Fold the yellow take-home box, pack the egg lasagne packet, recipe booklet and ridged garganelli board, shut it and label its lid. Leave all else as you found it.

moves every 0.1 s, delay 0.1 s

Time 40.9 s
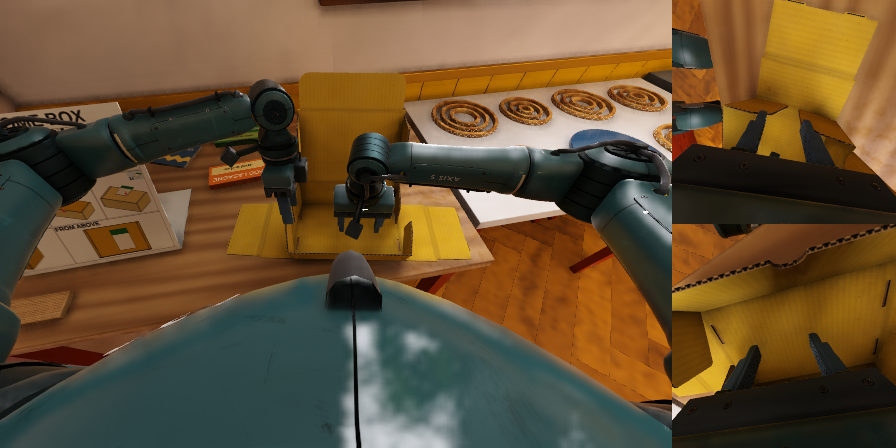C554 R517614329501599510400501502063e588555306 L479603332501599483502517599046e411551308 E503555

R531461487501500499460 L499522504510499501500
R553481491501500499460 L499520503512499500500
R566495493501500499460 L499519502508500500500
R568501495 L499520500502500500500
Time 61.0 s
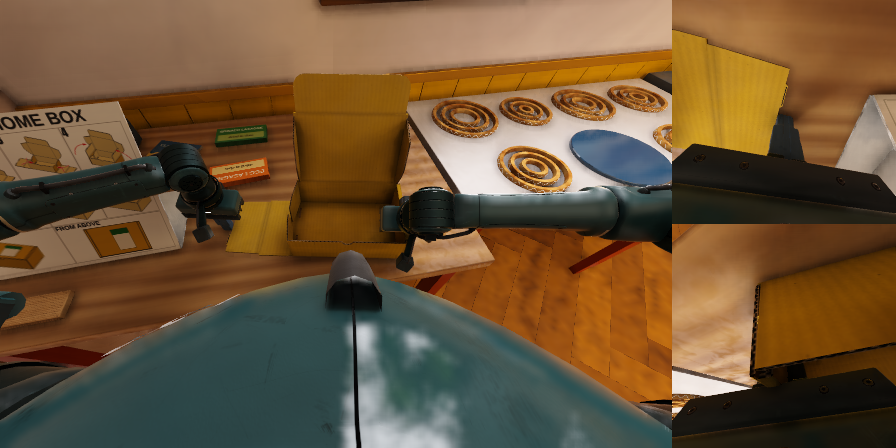C554 R540619335501586550400500501009e611555293 L439621335494598517400494500000e384554281 E503555

L505485501500501492500
L508479500500502485500
L513478500500504477500
L518479500500505472500
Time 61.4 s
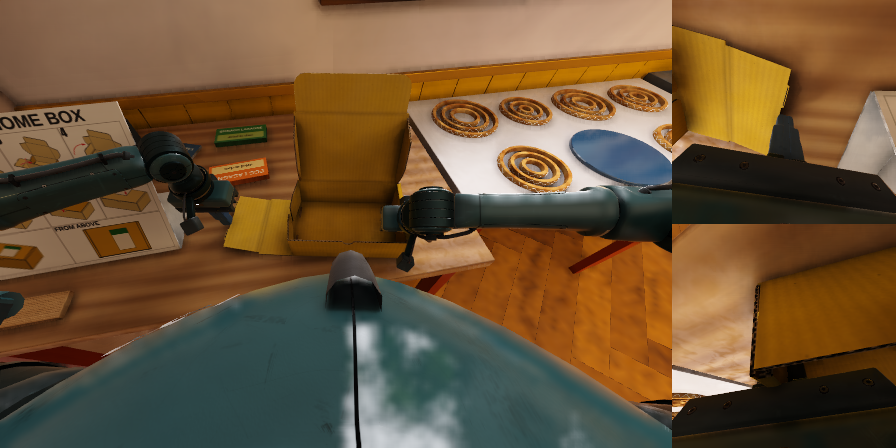C555 R540619336501586550400501501009e611555293 L441615335508598517400508502000e381552278 E503555

L524483500500505473500
L528488500500504478500
L530495500499503486500
L530502499499501494500
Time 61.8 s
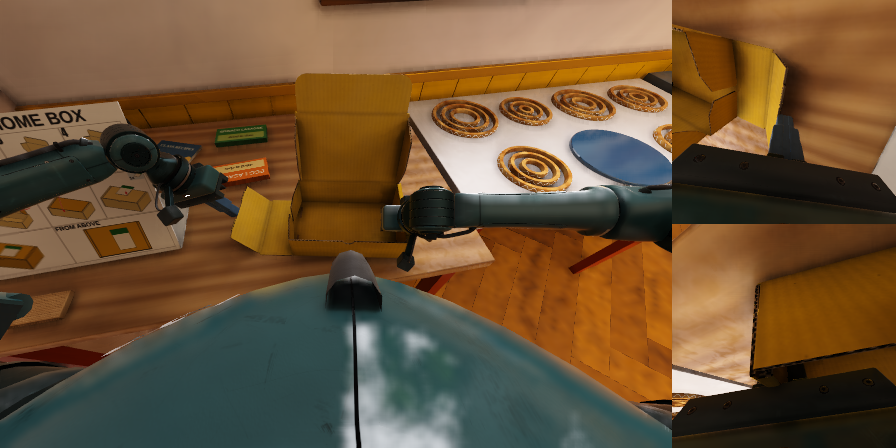C554 R541620336502587550400501502009e611555293 L449608336541590515409540508000e377549271 E503555

L521511500500499504500
L512522499500498513500e513507521
L505530499500498519500
L499531500500497523500
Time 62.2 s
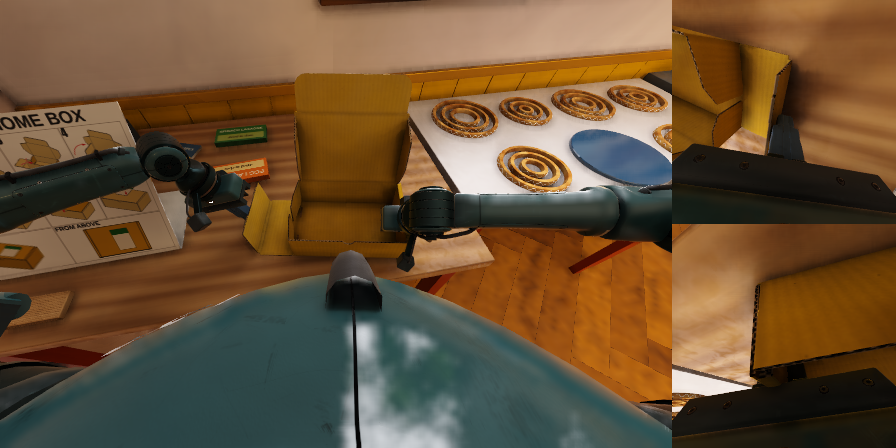C555 R540620336502587550400501501009e611555293 L456614335531594516405531506000e381553277 E503555

L500524500500496521500
L505514500501497516500
L506505500501499509500
L507502500500500502500
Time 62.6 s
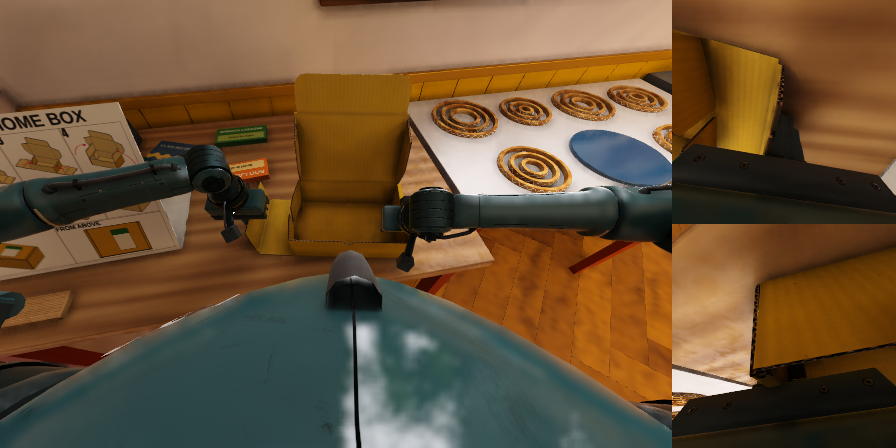C554 R541620336502586551400501501009e611555293 L456621336505598517400504501000e389557287 E503555

L508494500499501493500
L509484500499503486500
L514475500500504480500
L518472501500504478500
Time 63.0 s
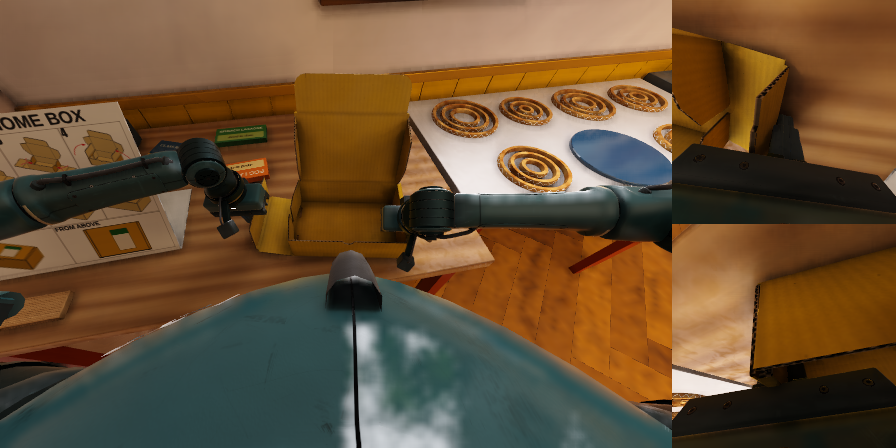C555 R540620336501586550400501501009e611555293 L458617335516597516401516504000e388556286 E503555

L527472501500503479500
L533476501500503483500
L524486500500502490500
L510495500500501496500
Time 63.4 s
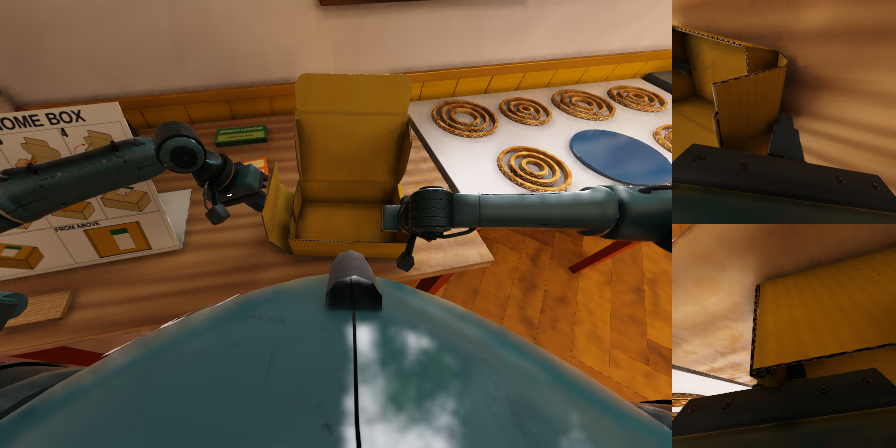C555 R541620336502587550400501502009e611555293 L469606335542589515409542508000e385555283 E503555

hold
hold
L487486502500500498510
L477475502500501496524
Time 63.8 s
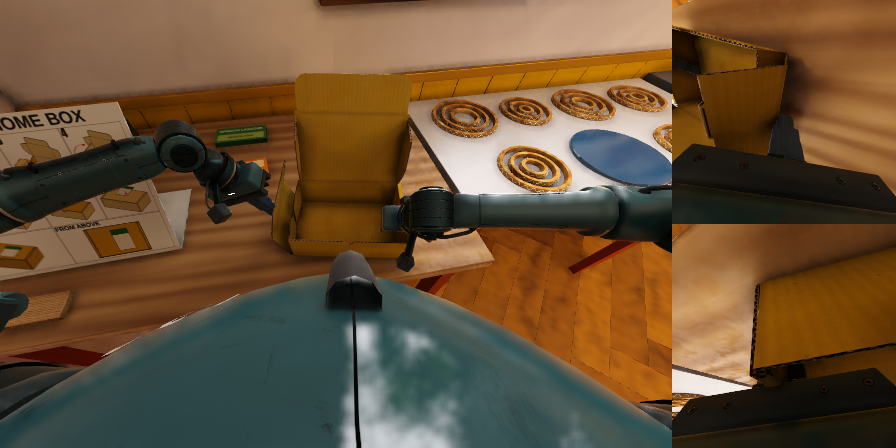C555 R540620336501586550400501501009e611555293 L470605335544589515410543508000e385555283 E503555

L485486502500501495500
L500507502499501495530
L507521502499501495500
L505527501500501495526
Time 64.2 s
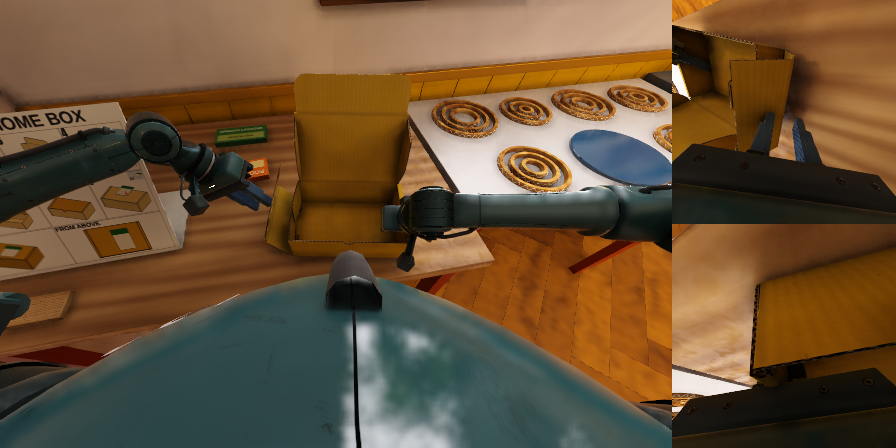C555 R540620336501587550400501501009e611555293 L465602336551585514414550509031e381552278 E503555

L496531499500500495500
L488533498500500495500e495503489
L493527497499501496500e497503493
L505521497499502497500
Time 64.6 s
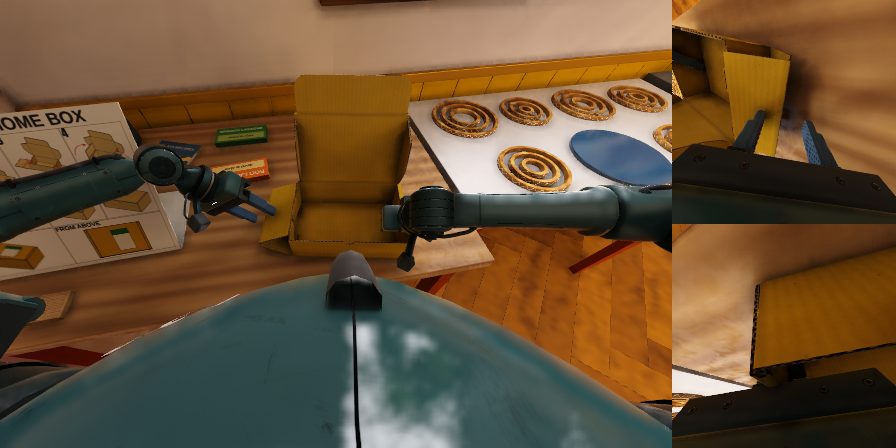C554 R541620336501587550400501501009e611555293 L462612336557580515418557510052e380555275 E503555

L514514496499502497500
L517511496
L516504496498501499500
L516498496
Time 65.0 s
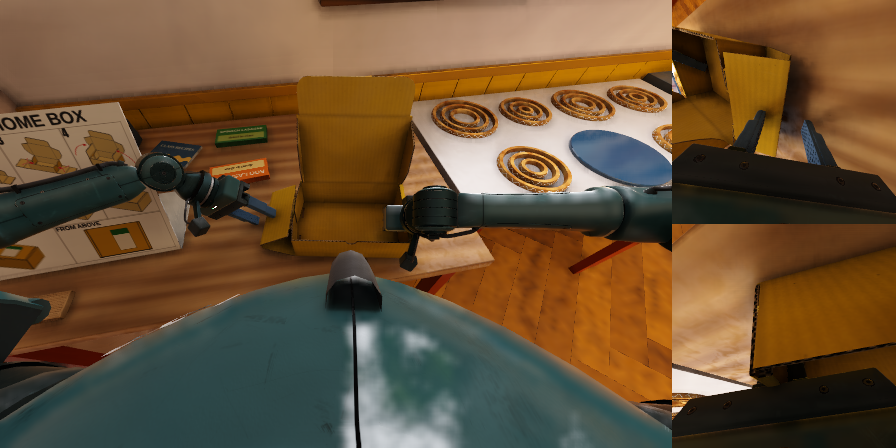C554 R542620336501587550400501501009e612555292 L463613337562577514421561511051e380556274 E503555

L515490498499500502500
L514482500500500505500
L519481500500499509500
L524484501500498512497
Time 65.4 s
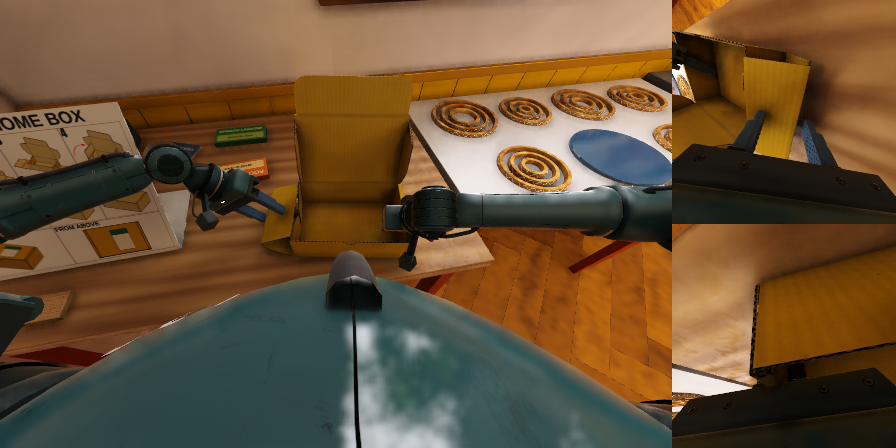C554 R541619336501586550400501500009e612555292 L470607335559580513419558510052e382556277 E503555

L525489501501498511500
L525493500501499508500
L518498499
L507500500499500501500
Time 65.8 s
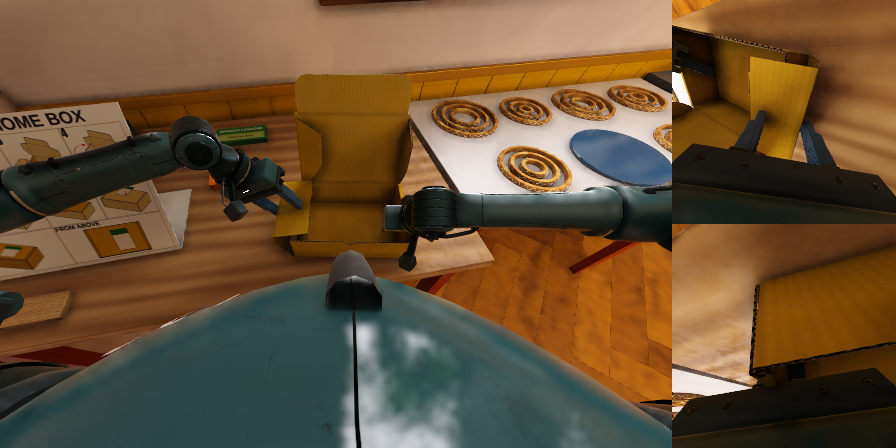C555 R541620336501586550400501501009e611555292 L479603335546587515411545509050e388556287 E503555

hold
hold
hold
hold
L511502499501501493500
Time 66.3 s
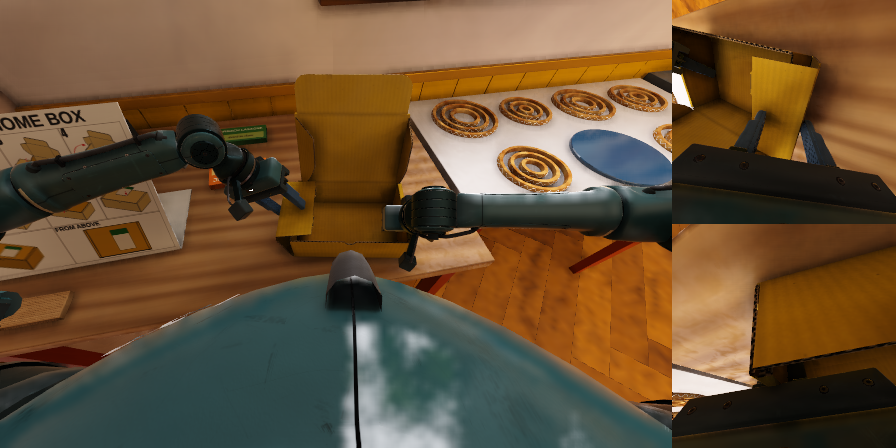C555 R541620336501586550400501501009e612555292 L480603335546588515411545508050e390556289 E503555

L520504498502502489495
L516508497504501498500
L507510499506498512495
L502512499508494524500
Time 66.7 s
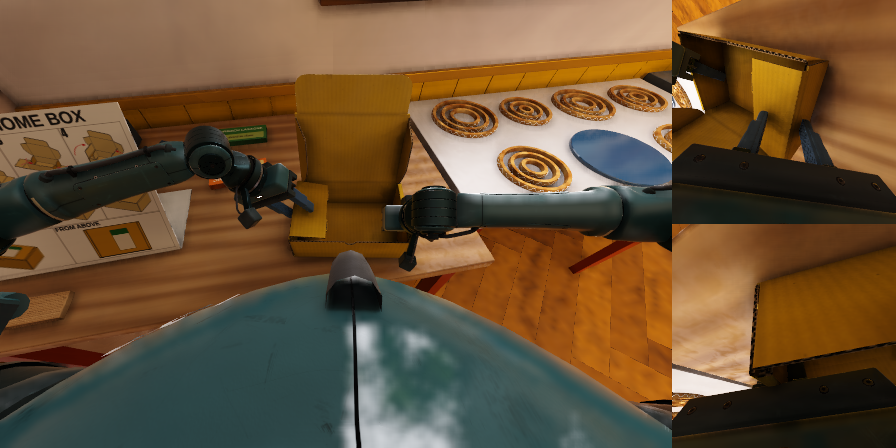C555 R541620336501587550400501501009e612555292 L485605334549585518413548511042e391558289 E503555

L502515500511492530495e536499534
L500517503514490529500
L500518505516491523497
L499522508515494513500
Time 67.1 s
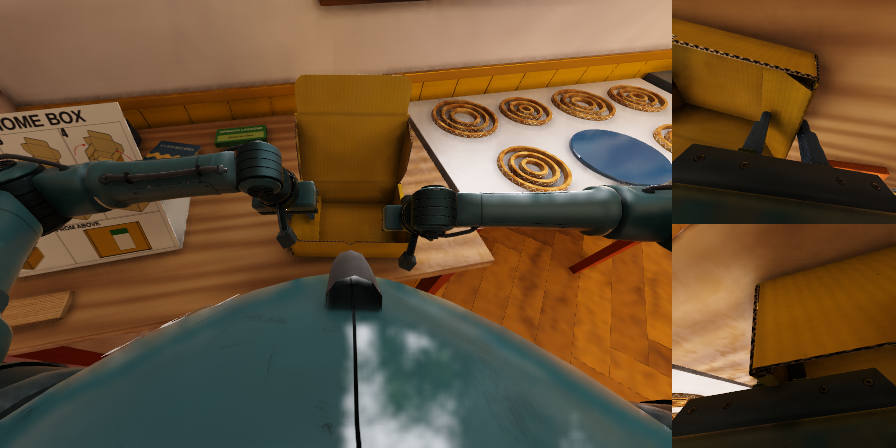C554 R541620336501587550400501501009e611555293 L484609335509592538400508504036e403558301 E503555

L499522509513498504487
L497517507508499500500
L497512502503500499484
L496509501
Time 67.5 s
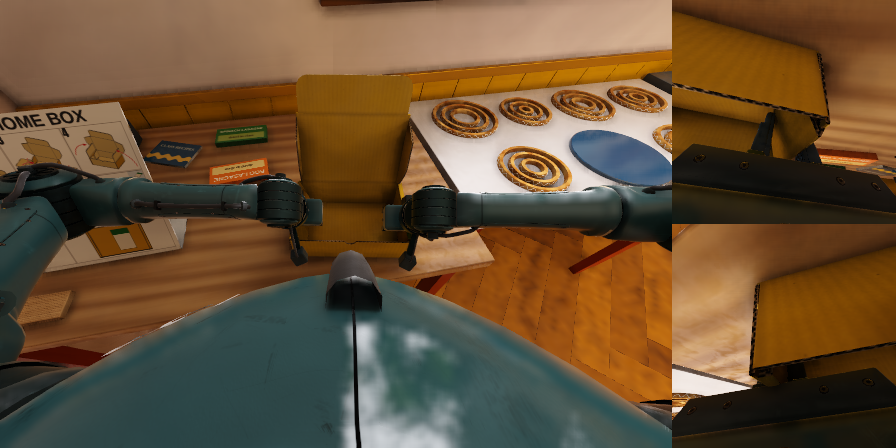C554 R541620336501587550400501501009e612555293 L483615338500585553400500501023e409562303 E503555

L496507501500500500490
L496506501499500500491
L496506501
L497507501
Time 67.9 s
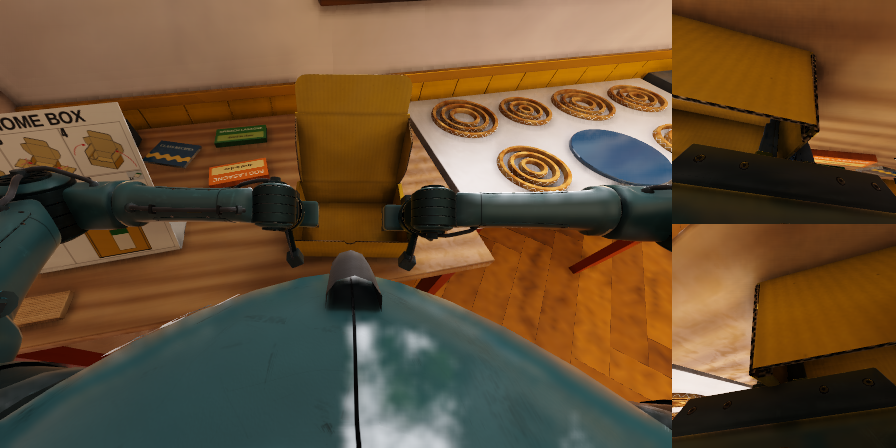C554 R541620336501587550400501501009e611555293 L482616337501585553400500501013e407563301 E503555

L498510501
L498514501499499500496
L498518501
L499520500499500500500
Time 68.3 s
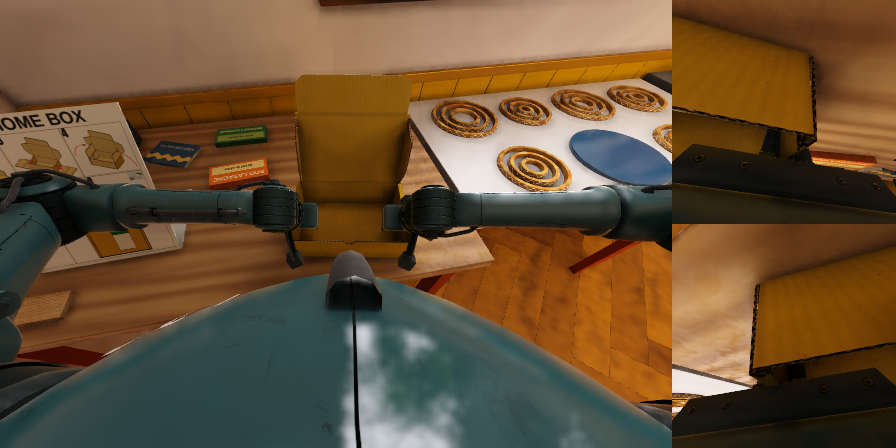C554 R541620336501587550400501501009e611555293 L481617338501585553400500501010e406563301 E503555

L499522500
L499522500
L499521501
L499520501501501500503
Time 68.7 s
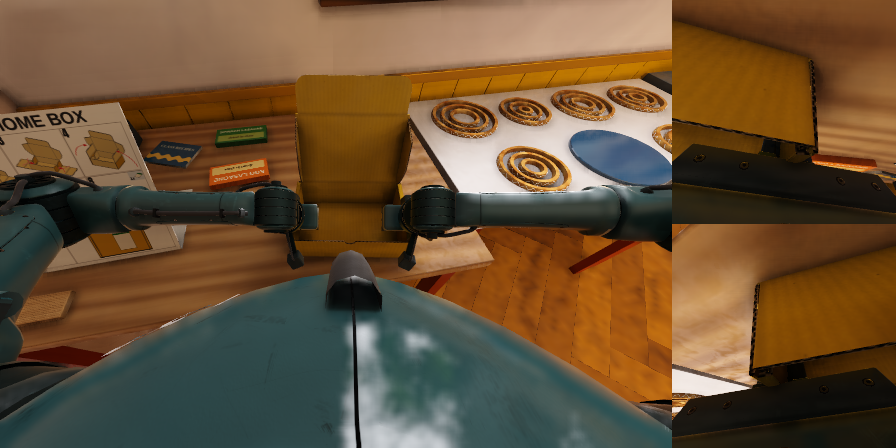C554 R541620336501587550400501501009e611555293 L481619338500585552400500500010e407564301 E503555

hold
hold
hold
L497518502503499501500
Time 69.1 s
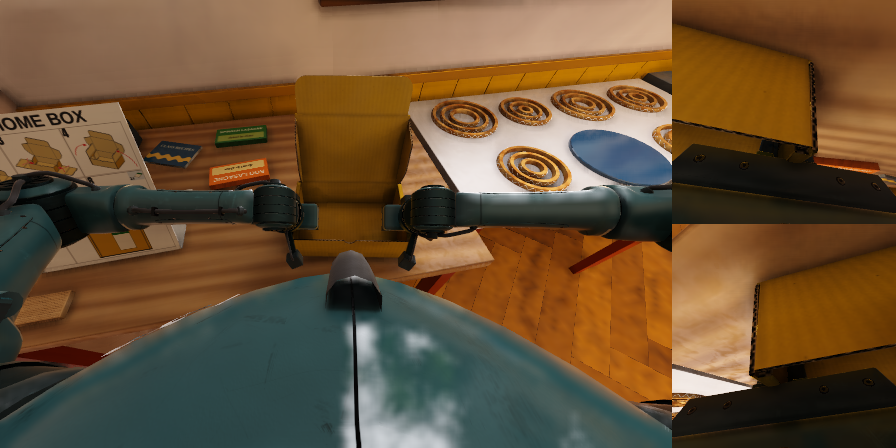C554 R541620336501587550400501501009e611555293 L481619338502587550400501502013e406564301 E503555

Le502505499
hold
hold
R500503503504500500513 L498508503504499501509
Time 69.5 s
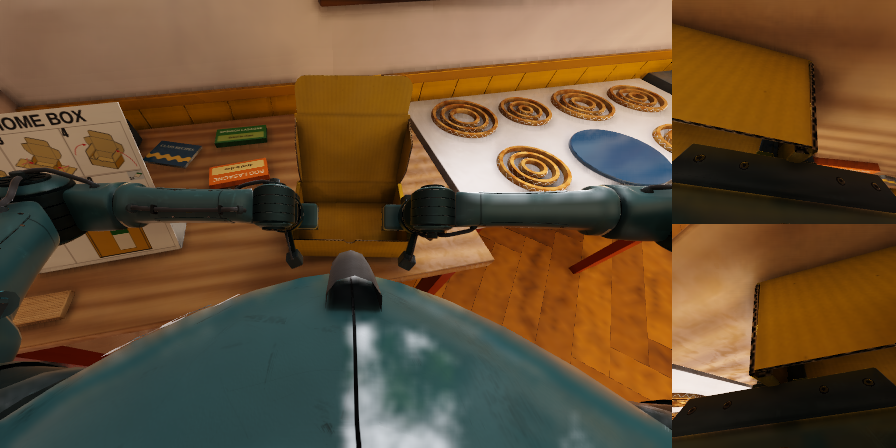C554 R541620336501587550400501501009e611555293 L481619337502587550400502502013e406563301 E503555

R503498503504500500521 L498497501504499502517
R503481496 L498478495
R502463487 L499460487503500501500
R501451479496500500500 L497450481496500500500e496477505
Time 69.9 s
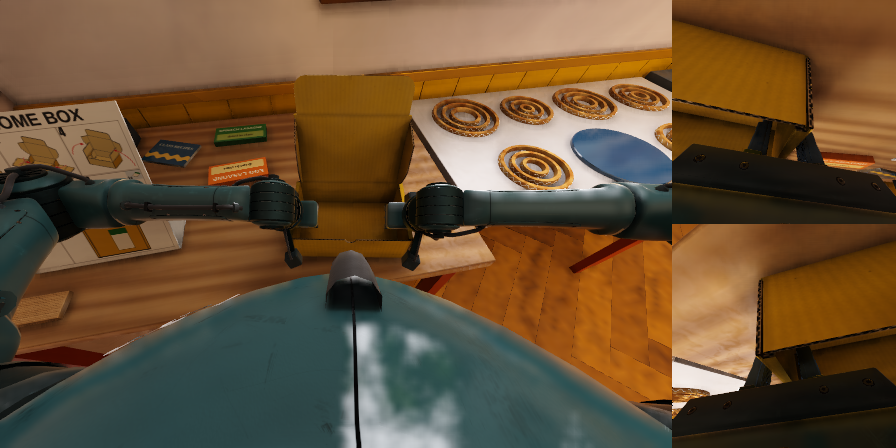C555 R542614334501586552400501501030e613553291 L481612335501586551400500501030e406562301 E503555

R505453478489500500500 L493453480489499500500e494473505
R519463483484500500500 L479464485485499500500
R533476488482500500500 L465476490482500501500
R536484492481501501500 L462484493481500501500
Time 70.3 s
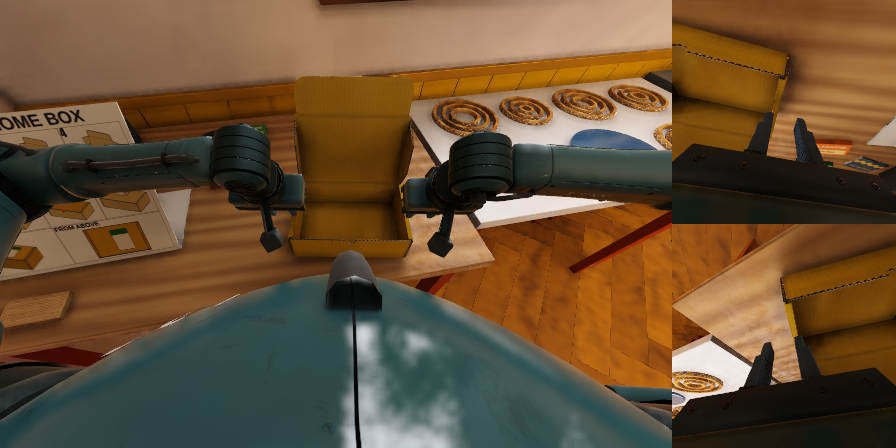C555 R547597326501593537400501501030e618543289 L475595327501593537400501501030e402552301 E503555

R530488494482501501500 L469488495482500500500
R517494496488500501500 L482494498488500500500
R506498499 L494498500
hold
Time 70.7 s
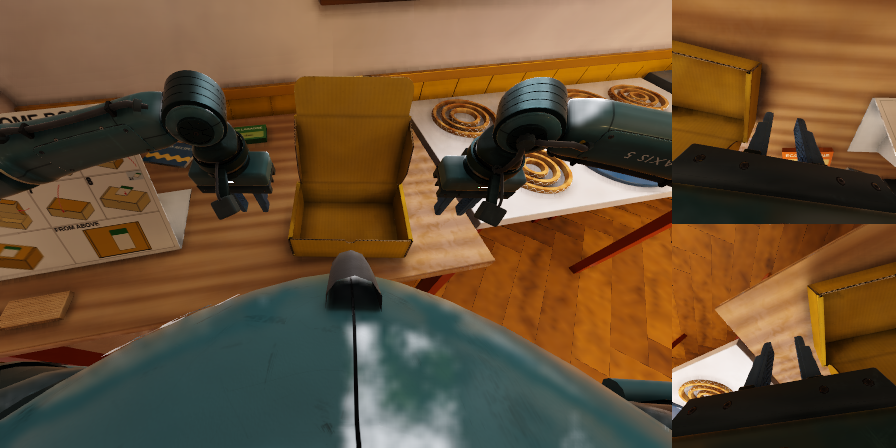C555 R558592324500598517400500501030e624538281 L465591326501599517400501501030e393547295 E503555

hold
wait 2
L499501499
hold
hold
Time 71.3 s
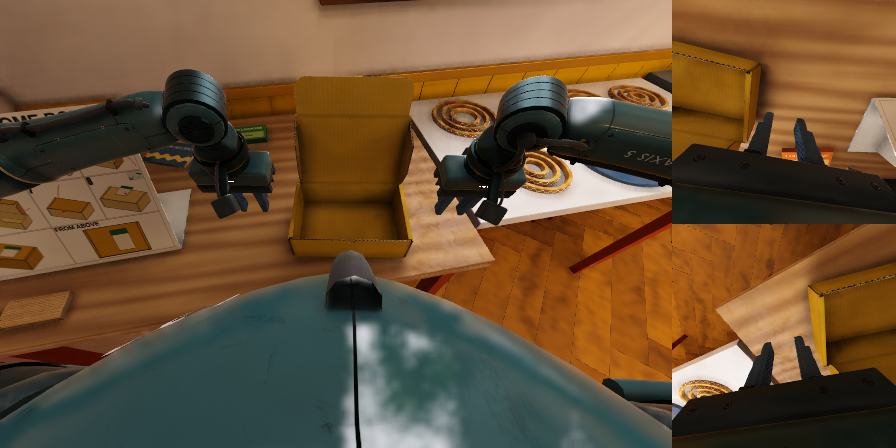C555 R558592324501598517400500502030e624538281 L465591326500599517400500501030e393547295 E503555

hold
L490506516499512503540
L481512533497523505540
L475516543496528505540
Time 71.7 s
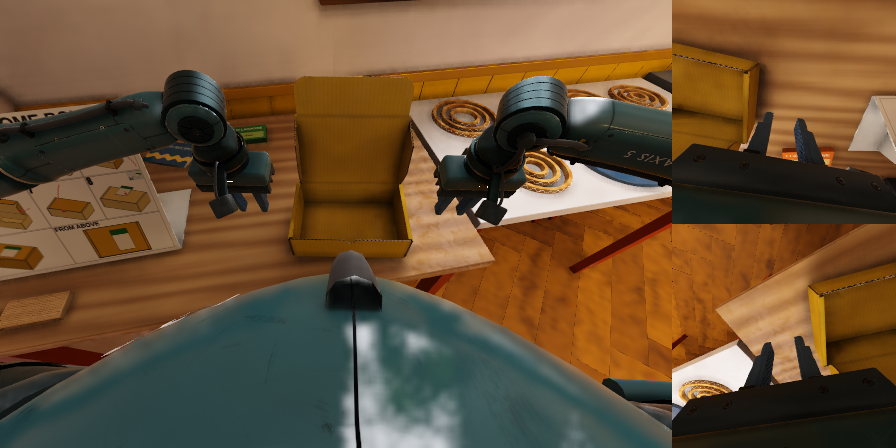C555 R558592324501598518400500502030e624538282 L463592328500599516400499507035e393547295 E503555

L474516546496529505540
L473516547496529504540
L474516548496529503533e509498509
L474517547496529502500
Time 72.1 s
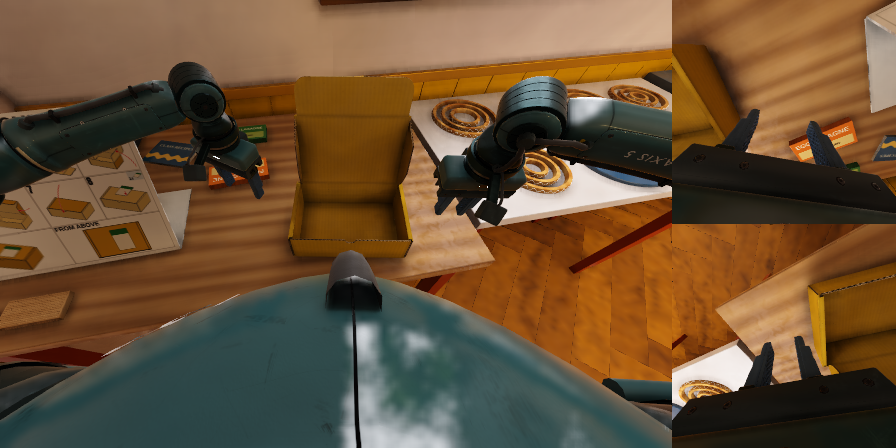C555 R558592324501598518400500502030e624538281 L452598347499600510412494547071e394548295 E503555

L475516546496529502500
L477514542496529501500
L479512539497529500500
L482511533497528500500
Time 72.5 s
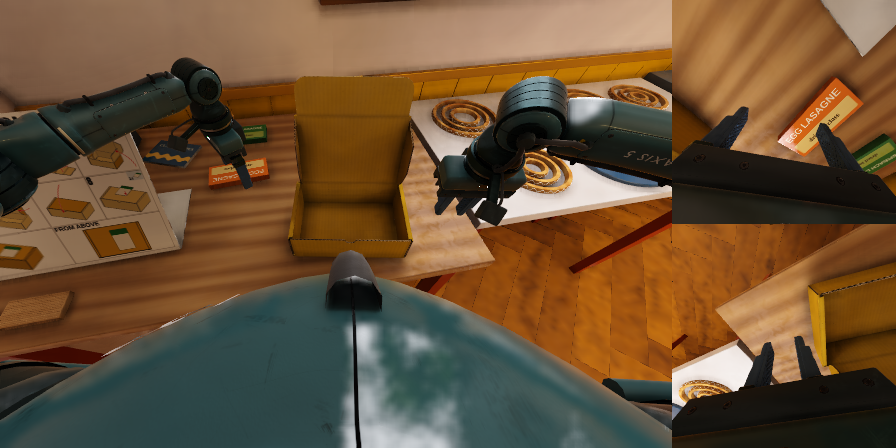C555 R558592324501598518400500502030e624538281 L442605365499600503440497580095e400548301 E503555

L485509527498526500500
L490506520499517500500
L494504513
L497502506
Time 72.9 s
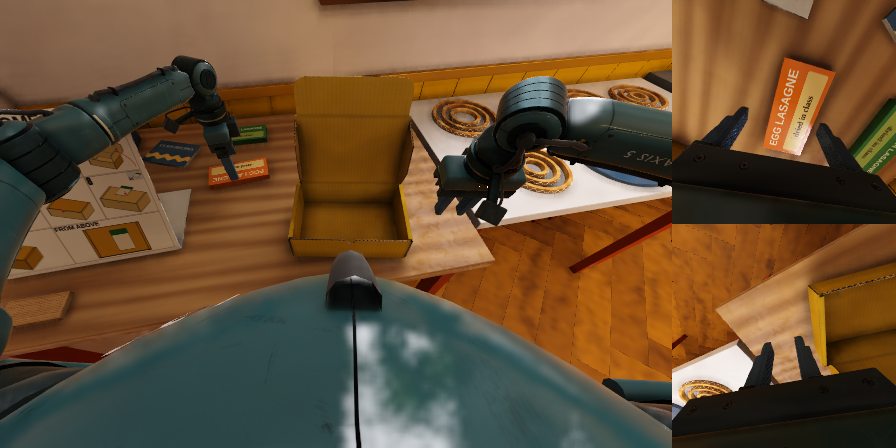C555 R558592324501598518400500502030e624538281 L435609377500600499470501596095e409549307 E503555

L499501502
hold
hold
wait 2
L500499501
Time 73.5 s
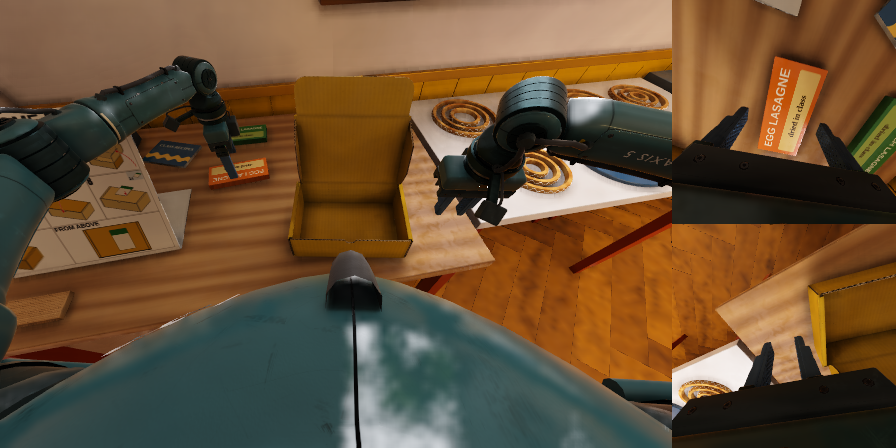C555 R558592324501598517400500502030e624538281 L434610379500600499471501596095e411549308 E503555

hold
hold
hold
L501514503
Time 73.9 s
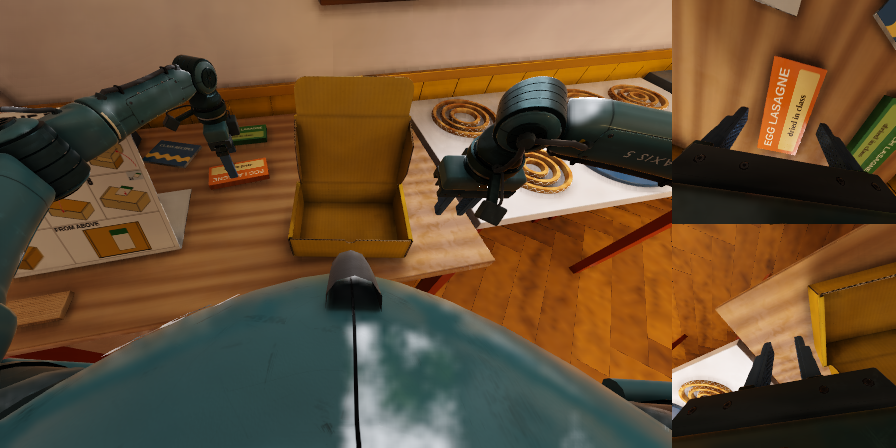C555 R558592324501598517400500502030e624538281 L434609379500600499471501596095e411549308 E503555

L501527506500501500500
L501530504
L501523501
L500513500
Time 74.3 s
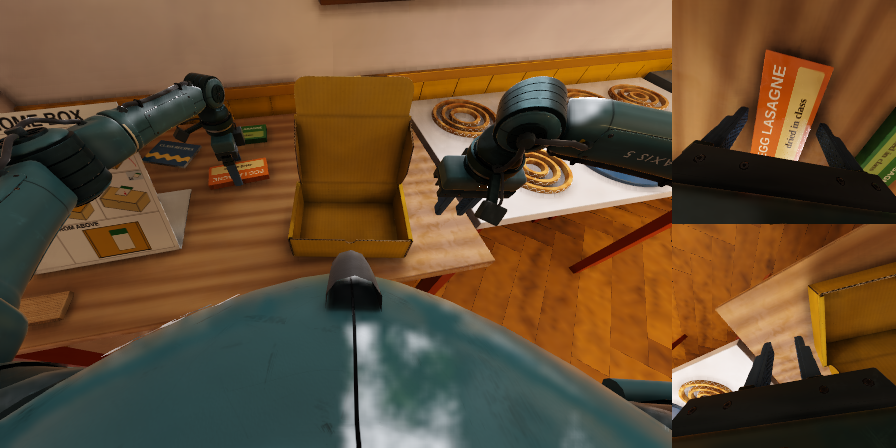C555 R558592324501598517400500502030e624538281 L435619380500600499472501596095e415553309 E503555

L500505500
hold
L500500500500500500470
hold
hold
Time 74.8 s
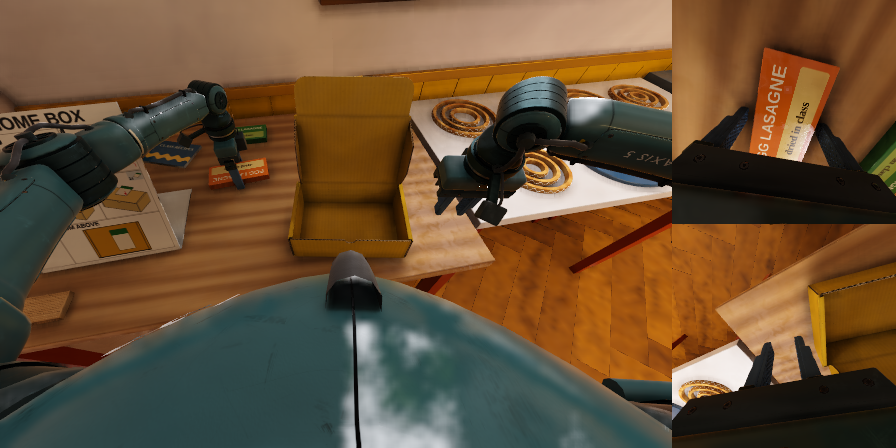C555 R558592324501598518400500502030e624538281 L435621380500600499472500596095e416554309 E503555

hold
hold
hold
hold
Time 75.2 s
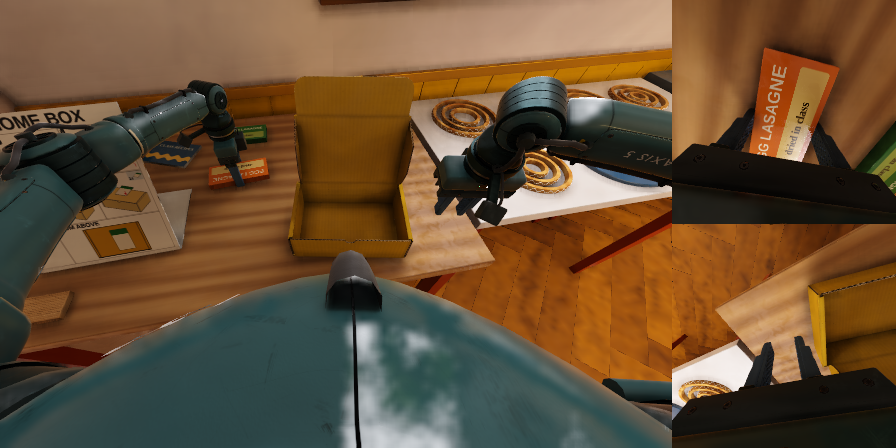C555 R558592324501598517400500502030e624538281 L435621380500600499472500596074e416554309 E503555

hold
L501480497e491488499
L503462492e482480496
L508461477
L515475460500501499500
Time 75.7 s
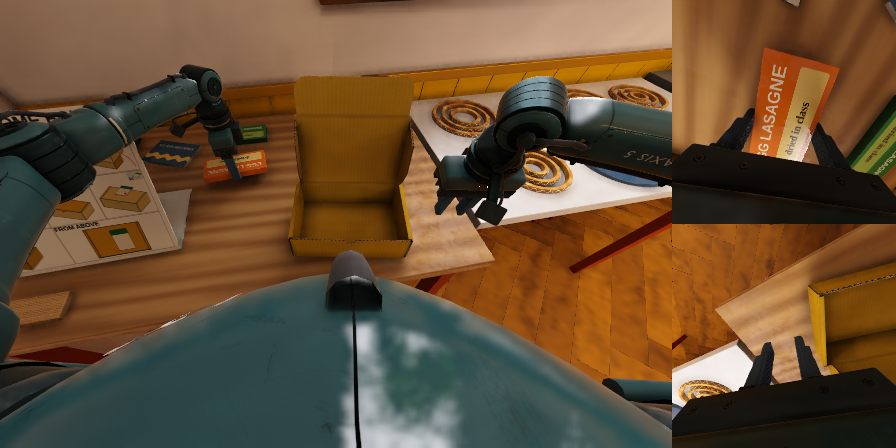C555 R558592324501598517400500502030e624538281 L436612378500600500472500596074e412550308 E503555

L518485450499503499500
L520488446499504500500
L521488444499505500500
L521486444499505499500e479495482
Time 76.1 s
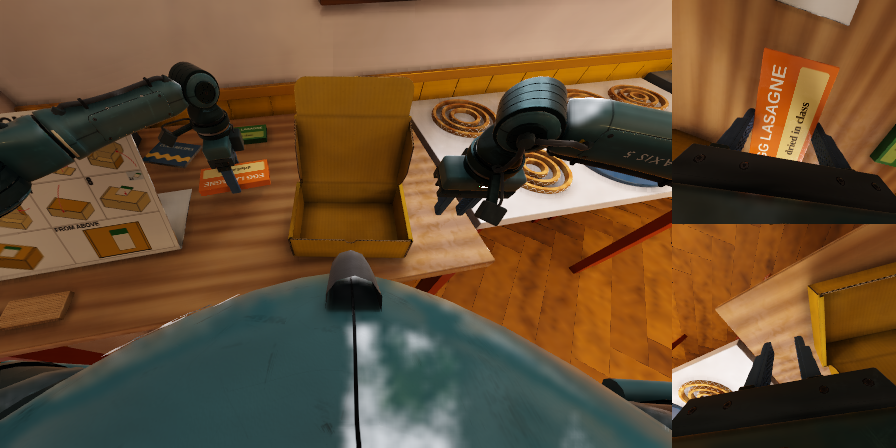C555 R558593324501598517400500502030e624538281 L444605357500600500476500597074e398548299 E503555

L521483444499505499500e483492485
L523481445499504500500e489492490
L529481449499504500500
L537483454499505500500
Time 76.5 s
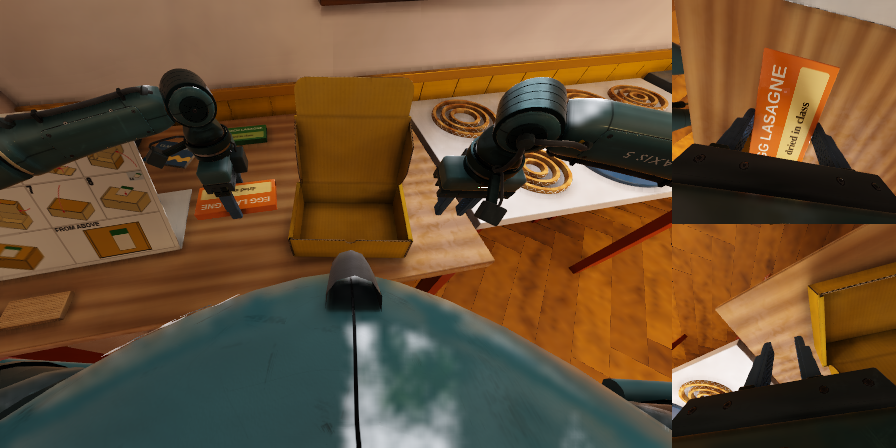C555 R558593324501598517400500502030e624538281 L453598334500600500482500598074e391546292 E503555

L547488465499505500500
L555492477499505500500
L559497488499505499500
L559500495500505499500e549502532
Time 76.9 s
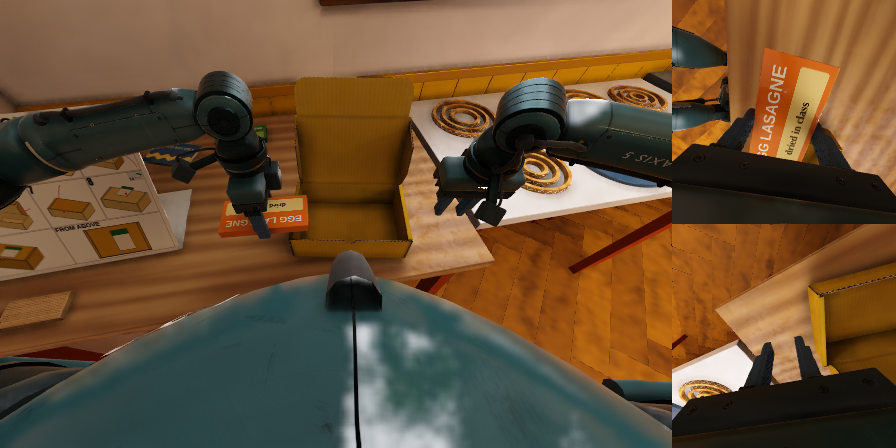C555 R558593324501598517400500502030e624538281 L473594321500600499490501599074e399546300 E503555

L557501501500505499500
L555501506500505500500
L550502514500505500500
L543504522501504499500
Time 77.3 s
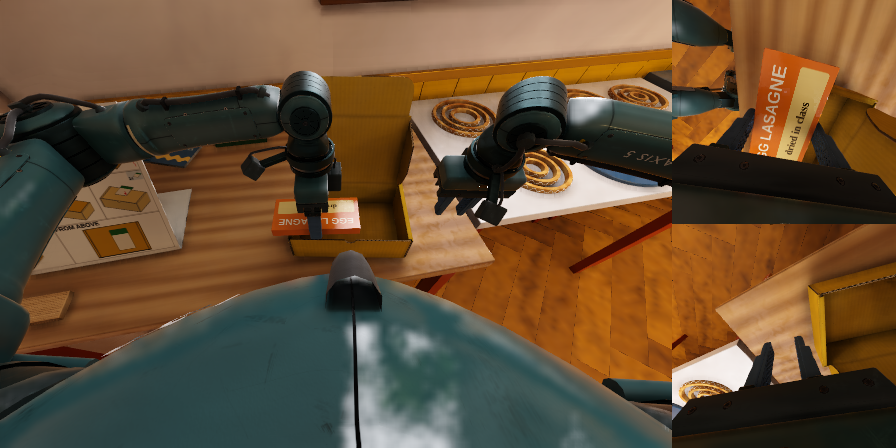C555 R558592324501598517400500502030e624538281 L497594322499600499497501600074e420547312 E503555

L532511528501503499500
L521520529
L511529521
L504534510
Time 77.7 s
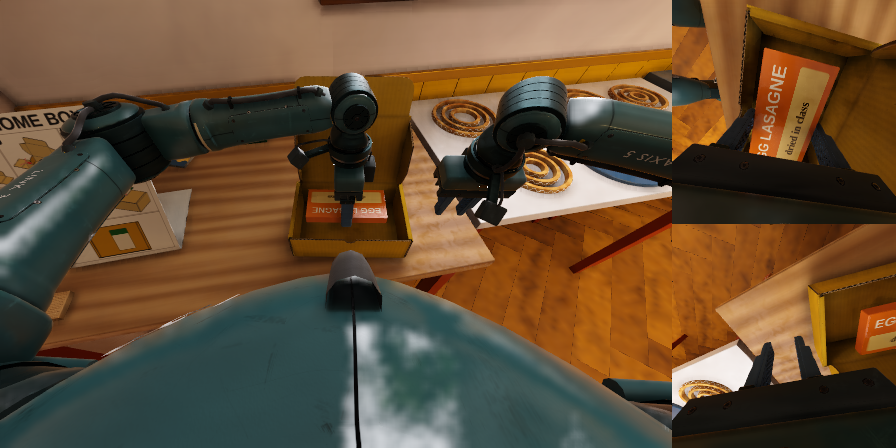C555 R558592324501598518400500502030e624538281 L509600333500600499500501600074e436549316 E503555

L501534503
L500531501e500512497
L499527500
L499521500
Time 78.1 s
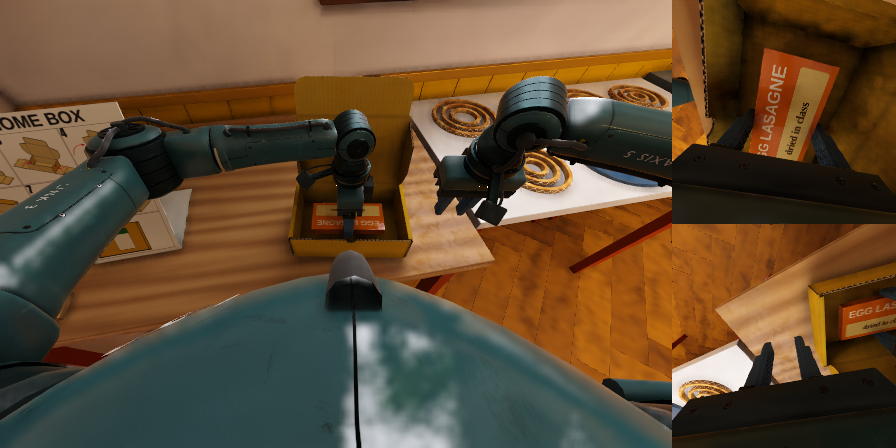C555 R558592324501598517400500502030e624538281 L510614335500600499500501600074e438555315 E503555

L500516500
L500511500500500500511
L500506500
hold
